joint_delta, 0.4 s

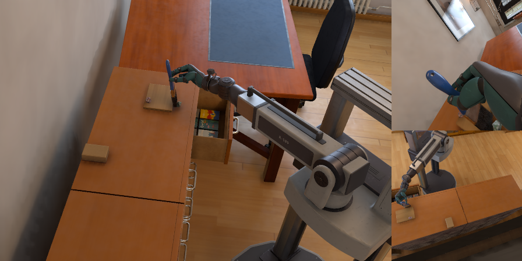R joints 93 83 79 87 -23 -9, 132 -755 155, 83 -52 -19, -52 -85 4, 17, tips 15 27 125, 20 58 122, 4 59 122, -8 29 71, -17 31 62. Torso joints 694. Camera 1129 422 1360, -50 -51 -70, -76 64 9

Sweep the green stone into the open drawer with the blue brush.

R501513502353488615485t502522494i500488496m501492496r500500499l501500501
